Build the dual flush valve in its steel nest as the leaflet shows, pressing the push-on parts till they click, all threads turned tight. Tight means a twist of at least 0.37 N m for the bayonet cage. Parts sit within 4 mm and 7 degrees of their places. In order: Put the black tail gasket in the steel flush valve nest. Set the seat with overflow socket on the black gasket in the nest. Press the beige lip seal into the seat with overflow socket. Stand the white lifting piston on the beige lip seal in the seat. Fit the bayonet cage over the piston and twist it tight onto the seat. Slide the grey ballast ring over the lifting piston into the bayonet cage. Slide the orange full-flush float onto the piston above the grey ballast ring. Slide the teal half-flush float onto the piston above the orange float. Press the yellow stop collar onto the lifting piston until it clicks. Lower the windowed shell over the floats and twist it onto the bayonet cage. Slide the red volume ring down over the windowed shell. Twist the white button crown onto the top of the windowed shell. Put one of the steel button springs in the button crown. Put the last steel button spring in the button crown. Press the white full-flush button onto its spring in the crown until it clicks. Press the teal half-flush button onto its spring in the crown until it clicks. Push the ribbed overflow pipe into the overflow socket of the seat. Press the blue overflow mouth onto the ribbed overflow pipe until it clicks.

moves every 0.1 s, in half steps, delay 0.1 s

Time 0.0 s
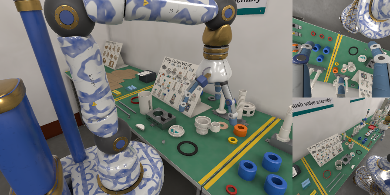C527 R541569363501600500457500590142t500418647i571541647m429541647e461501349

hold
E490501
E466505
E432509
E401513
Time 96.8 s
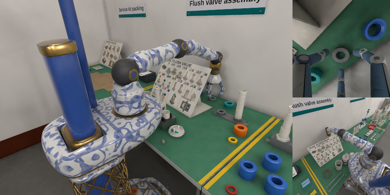C527 R601638519500600500563500578069t500457646i536521646m463521646e536550478

R500528500
R498522499
R500512500
R500508500
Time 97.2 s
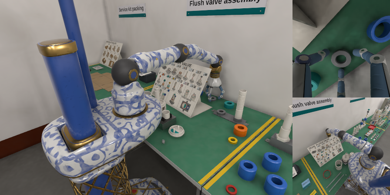C527 R601644519499600500563501578069t500457646i537521646m463521646e537556477

hold
Rm500501501
hold
Ri500502501
Rt500503500i498500501m502500501
R499504497t500505500i496499501m504499501
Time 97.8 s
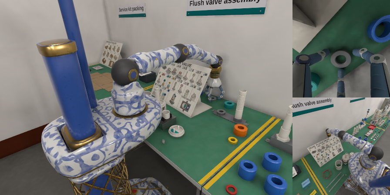C527 R602644519500600500563500578068t500458646i537520646m464520646e537556477

Ri495499500
R498504499t500505500i495498500m504498500
Rt500505500i495498500m505498500
Rt500505500i496498500
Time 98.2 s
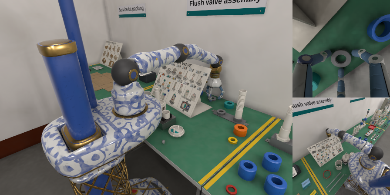C527 R602644519500600500563500578061t500463646i533519647m465520647e537556477

Rt500505500i496498500
Rt500505500i495497500m505498500
Rt500505500
Rt500505500i495497500m505498500
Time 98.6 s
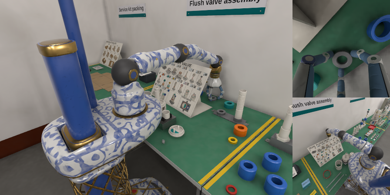C527 R602644519500600500563500578053t500469647i531518647m467519647e537556477

Rt500505500i495497500m505498500
Rt500499500i499499500m502499500
Rt500507497i489493496m511494497
Rt500516494i479487491m521488492
Rt500522490i472484486m529483487
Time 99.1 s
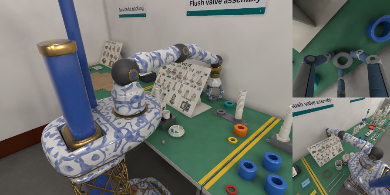C527 R602644519500600500563500578049t500473646i529517647m469518647e537556477

hold
Rm527485488
hold
R499502497t500519492
R499494497
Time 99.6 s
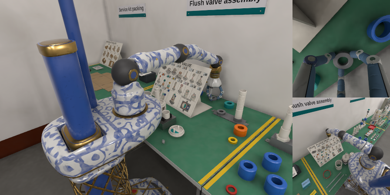C527 R602644519500600500563500578046t500475645i528517646m470517646e537556477

R499484497
R498468499501500498500
R498450499
R498428499
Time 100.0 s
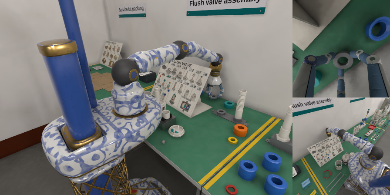C527 R601639519500600500563499578046t500475646i528517646m470517646e536552477

R498410499500498500500
R495390496
R492376494499496502500
R487370489498496504500
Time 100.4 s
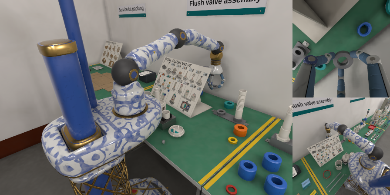C527 R601619518501600501562499579046t500475646i528517646m470517646e534538477

R482372487498494504500m528486488
R474374481499494502500e463422489
R465376476497494501500e456418486
R452380470497496501500e449412478
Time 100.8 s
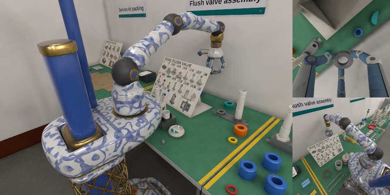C527 R596592514500600501559500581046t500475646i528516646m470517646e528521474

R441388465499494502500e440408471
R425404462499494502500
R408422460499496502500
R392448462497496501500
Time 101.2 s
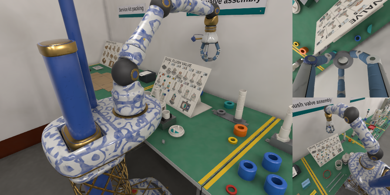C527 R582570507500600500555500583046t500475646i529516646m470517646e515501468

R386474465497496501500
R399506478
R427528490498498504500
R459534498498498504500
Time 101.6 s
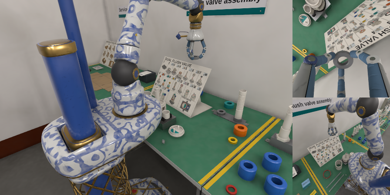C527 R561567501500600500553500584046t500475646i529516646m470517646e497485458

R482528500
R496514500
Ri472485487
hold
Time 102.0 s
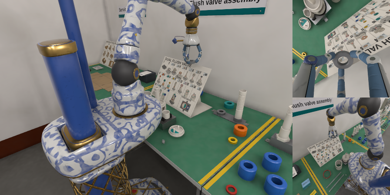C527 R557572501499600500553501585046t500475646i529516646m470517646e495484457

hold
B497498500
B487493500
R499500497 B476486501
B468482501
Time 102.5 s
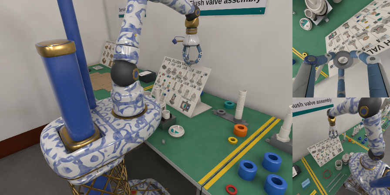C527 R556572498498600499553502585046t500475646i528517646m470517646e495484455

B468482501
B476487500
B488494500
hold
